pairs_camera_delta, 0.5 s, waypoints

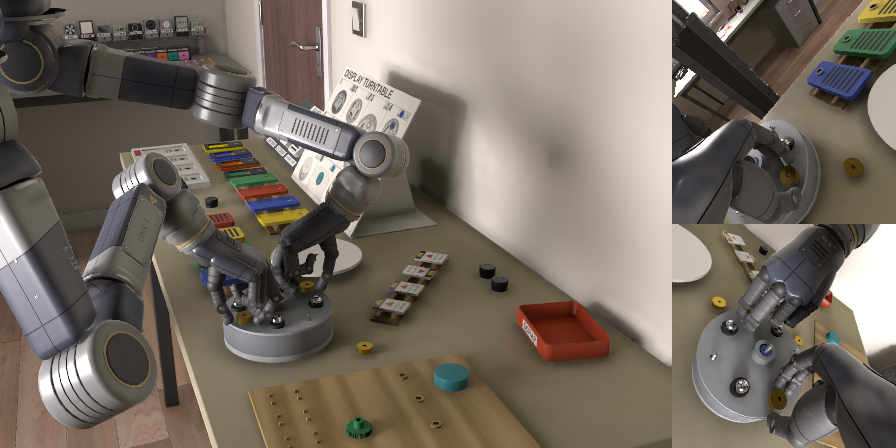R -132 129 1140, 2 93 36, 99 -6 10, 28, tips 15 25 124, 24 68 125, 6 68 125, -10 40 66, -21 39 59. L -44 92 1232, 2 93 36, 100 -2 1, 27, tips 15 -26 124, 24 -68 126, 6 -68 125, -10 -40 66, -22 -40 59. Base. Camera 596, -2 -93 -36

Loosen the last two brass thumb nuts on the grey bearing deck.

R: position x=+0 y=+0 z=+0 rotation rx=+0.0 ry=-4.5 rz=-1.6 grip=-17 thumb thumb_x=+2 thumb_y=+15 thumb_z=-3 index index_x=-1 index_y=-8 index_z=-1 middle middle_x=+0 middle_y=-8 middle_z=-2 ring ring_x=+0 ring_y=+0 ring_z=-2 little little_x=+0 little_y=+0 little_z=-2 | L: position x=+0 y=+0 z=+0 rotation rx=-0.1 ry=-4.3 rz=-1.5 grip=-23 thumb thumb_x=+1 thumb_y=-10 thumb_z=-1 index index_x=-1 index_y=+9 index_z=-1 middle middle_x=+0 middle_y=+7 middle_z=-1 ring ring_x=+0 ring_y=+0 ring_z=-2 little little_x=+0 little_y=+0 little_z=-1 | base forward=+0 left=+0 turn_left=+0.0
